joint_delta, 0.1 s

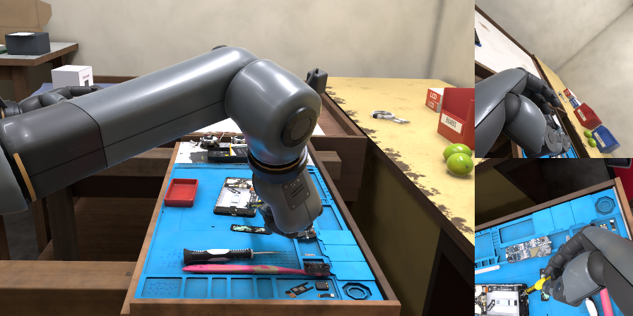R joints 49 41 -23 63 71 -79 85, 729 -259 73, 4 85 -52, 47 -47 -75, 3, tips 17 36 123, 24 57 125, 6 54 124, -14 42 57. L joints 121 15 -127 114 -145 100 60, 549 23 159, 89 -45 -2, -45 -89 -5, 43, tips 17 -17 124, 26 -76 125, 6 -76 125, -13 -40 67. Torso joints 497. Camera 451 -746 353, 39 85 -36, 91 -40 3

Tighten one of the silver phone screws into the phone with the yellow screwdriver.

R506500500496500497499497t502516495i499491497m500492496r500500500 Lt500500500i500500500m500500500r500500500
